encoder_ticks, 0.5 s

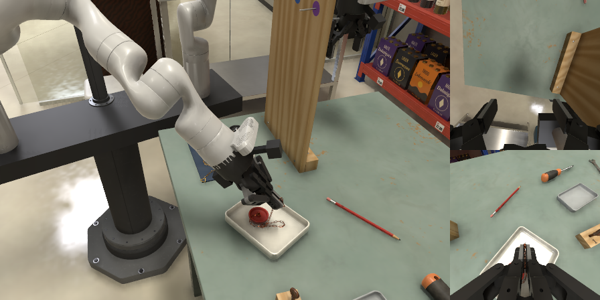R joints 39 61 21 50 -51 37 48, 752 182 96, 42 52 -74, 78 -63 0, 2. L joints -3 30 42 75 -20 83 -136, 505 558 236, 0 0 -100, 0 -100 0, 85. Camera 1149 -136 632, -68 36 -63, 47 88 0
2495,2744,2284,2615,1469,2474,2594,2,2015,2391,2527,2896,1822,2988,496,85

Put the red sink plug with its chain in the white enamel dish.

2501,2807,2312,2549,1497,2502,2529,0,2015,2391,2527,2895,1822,2988,496,85
